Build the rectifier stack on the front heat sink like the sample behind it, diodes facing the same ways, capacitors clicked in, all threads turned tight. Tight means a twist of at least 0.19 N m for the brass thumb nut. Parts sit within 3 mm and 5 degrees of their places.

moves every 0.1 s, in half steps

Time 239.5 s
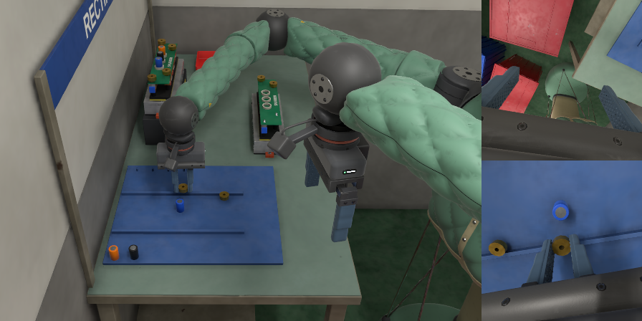C538 R467705495499600500400499490023e527647606 L534629393500600500478500598110e621594304

R523408521499450498500
R528410530500432500500
R532424535502422499500
R535448536502418499500
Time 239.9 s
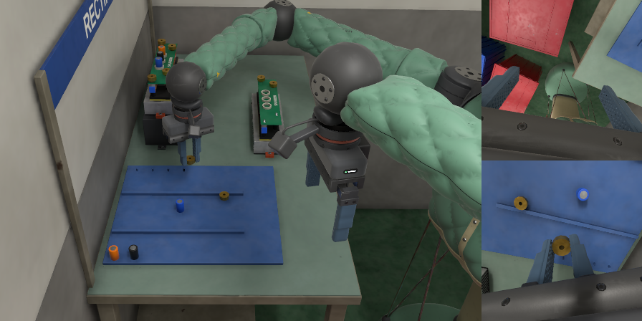C538 R473687500500600500415500447023e532642612 L534629393500600500478500598110e621594304

R538472537500416500500
R536488538500416500500e521508528
R536496538500414500500e525506531
R535498536500416500500
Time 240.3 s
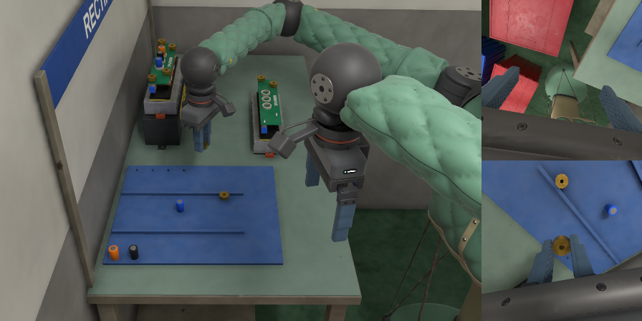C538 R480684508499600500462500408023e538642620 L534629393500600500478500598110e621594304

R538498537500416500500
R538496537502416499500
R536496538502416499500
R535496536499416498500e525512527
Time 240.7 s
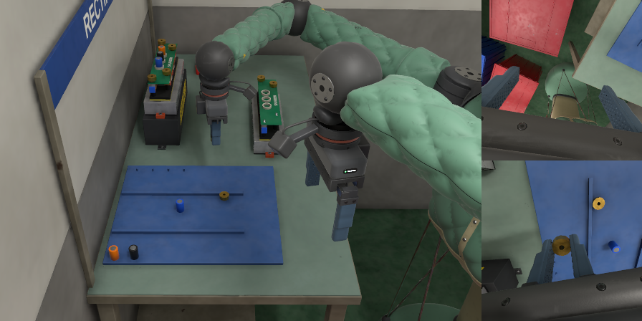C538 R487684516499600500523501403023e545645627 L534629393500600500478500598110e621594304

R536496538499416498500e528508528
R535496536500416500500e527508526
R537498535500416500500e530512529
R538498537500416500500e532512528
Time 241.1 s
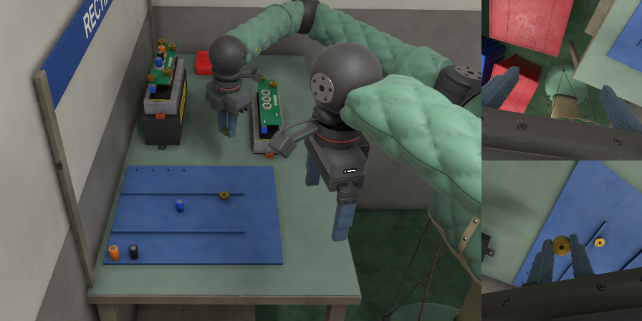C538 R495684524500600500576500434023e553647635 L534629393500600500478500598110e621594304

R538496537502416499500e532508528
R537496535502418499500
R538496537500416500500
R537496535500414500500
